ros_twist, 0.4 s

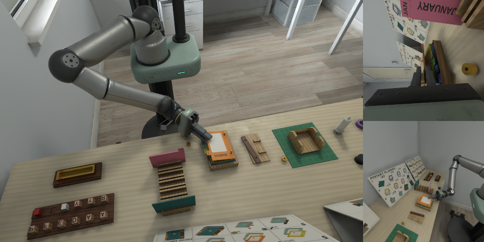R 491 157 62, 77 63 -14, 0 -22 -98, 11. Base. Camera 911 45 717, -62 4 -78, 15 99 -8

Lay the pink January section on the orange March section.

twist: {linear: {x: -0.044, y: -0.039, z: 0.002}, angular: {x: 0.00, y: -0.01, z: 0.00}}
gripper: {position: 0.011}
cmd_vel: {linear: {x: 0.000, y: 0.000}, angular: {z: 0.000}}
